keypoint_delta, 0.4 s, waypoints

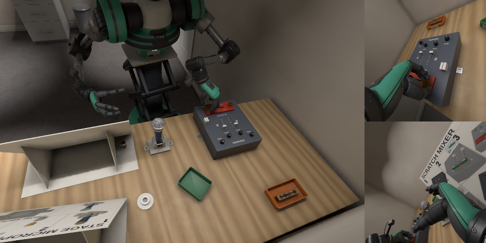R -208 531 554, 99 -16 3, 3 0 -100, 96, tips 15 -12 123, 21 106 124, 4 106 125, -13 107 122, -28 104 102. L 174 642 652, -1 100 -2, -90 -1 43, 20, tips 15 -29 125, 24 -64 125, 6 -66 126, -10 -40 66, -22 -39 59. Base. Camera 744, 6 76 65, 100 -8 0

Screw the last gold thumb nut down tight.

R500500500 L499501500518500494487499511t501488496i499507498m499508497r500500498l501500498 B500500500
